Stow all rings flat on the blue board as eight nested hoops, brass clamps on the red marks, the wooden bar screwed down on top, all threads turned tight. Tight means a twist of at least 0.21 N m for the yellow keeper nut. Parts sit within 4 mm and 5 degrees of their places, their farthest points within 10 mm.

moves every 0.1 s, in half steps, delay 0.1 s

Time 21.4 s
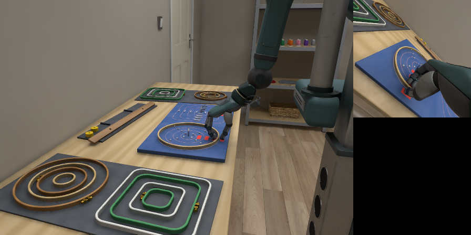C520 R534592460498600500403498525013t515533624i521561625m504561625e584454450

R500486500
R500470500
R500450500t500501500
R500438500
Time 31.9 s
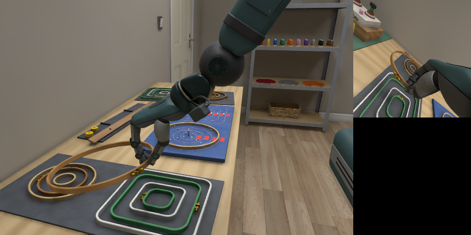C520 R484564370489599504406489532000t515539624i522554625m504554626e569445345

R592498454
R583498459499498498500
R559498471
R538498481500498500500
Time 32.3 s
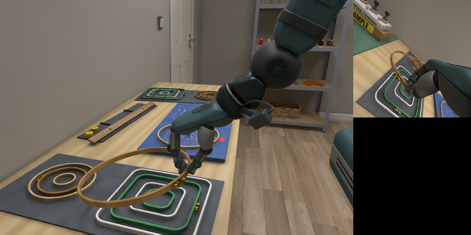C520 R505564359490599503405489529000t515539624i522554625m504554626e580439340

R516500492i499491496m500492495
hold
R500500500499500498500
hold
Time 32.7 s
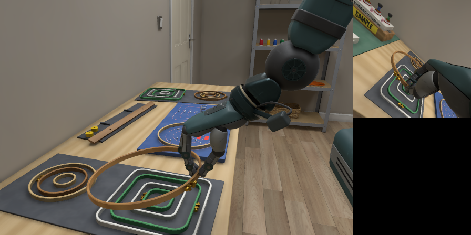C520 R509564358490599503405489529000t515539624i522554625m504554625e583437339

hold
hold
hold
B506500500
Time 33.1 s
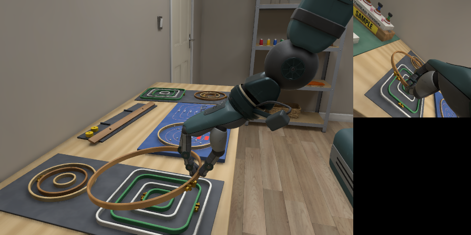C520 R509564358490599503405490529000t515539624i522554625m504554625e583437339

B516500500
B528500500
R501500504 B538500499
B547500499
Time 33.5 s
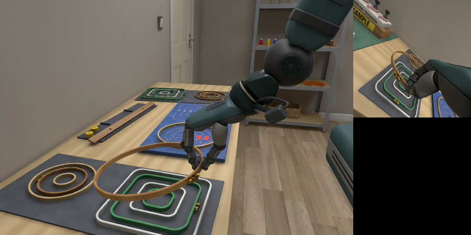C520 R511564366490599503405490529000t515539624i522554625m504554625e585437345

B555500500
B560500500
B565500499
B567500499
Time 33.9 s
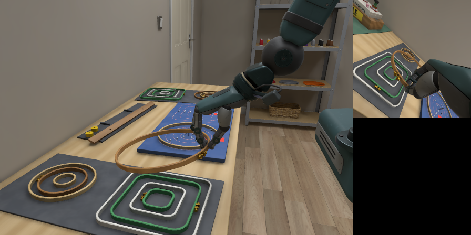C520 R516564386490599503405490529000t515539624i522554625m504554625e591437367

B567500499
B564500499
B561500500
B555500500
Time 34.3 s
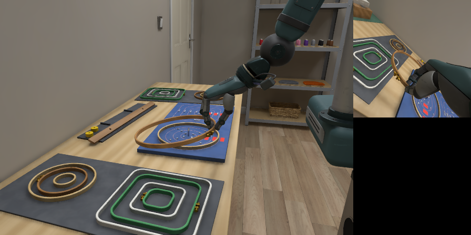C520 R523564414490599503405490529000t515539624i522554625m504554625e598437395

B547500500
B538500499
B528500500
B517500500
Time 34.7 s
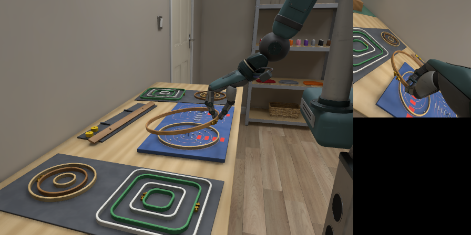C520 R529564436490599503405490529000t515539624i522554625m504554625e603437415

B507500500
B507500503
B516500507
B529500513
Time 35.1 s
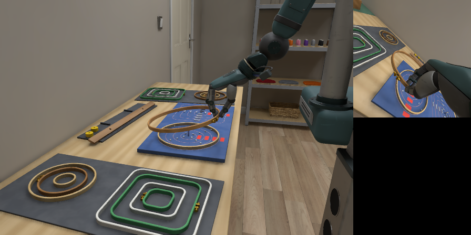C520 R530564439490599503405490529000t515539624i522554625m504554625e605437420

B540501517
B549501521
B556501523
R500500500 B562501525
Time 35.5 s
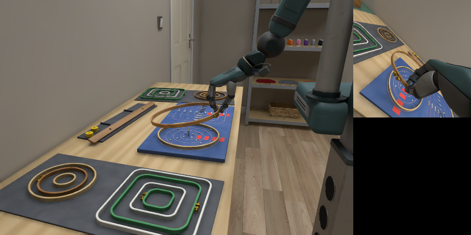C520 R532564451490599503403490524000t515539624i522554625m504554625e607437434

B566502528
B567502528
B567502527
B565502526
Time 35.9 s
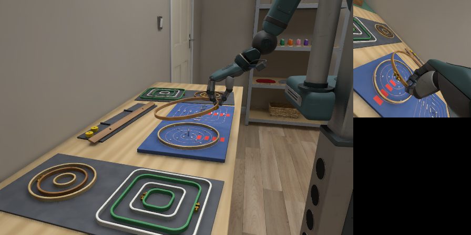C520 R534564471490599501402490516000t515539624i522554625m504554625e610437459

B561501525
B555501521
B547501519
B537501516
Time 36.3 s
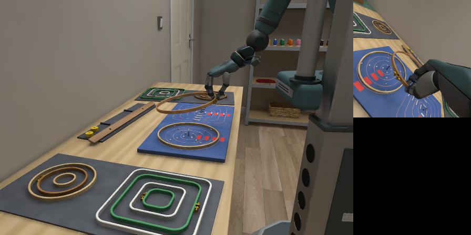C520 R534564489490599501401490509000t515539624i522554625m504554625e611437483

B527500511
B516500506
hold
hold
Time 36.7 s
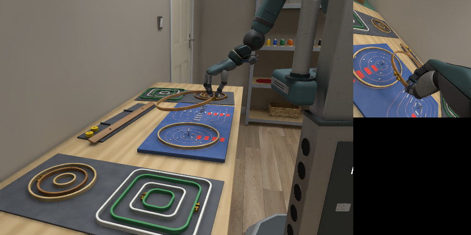C520 R534564496490599500401490506000t515539624i522554625m504554625e611437495

hold
hold
hold
hold
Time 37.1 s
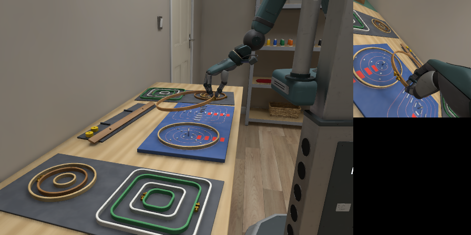C520 R534564495490599500401490506000t515539624i522554625m504554625e611437495

R501500487500496500500
R501500470500492500500
R502500444500484500500
R503498419500478500500
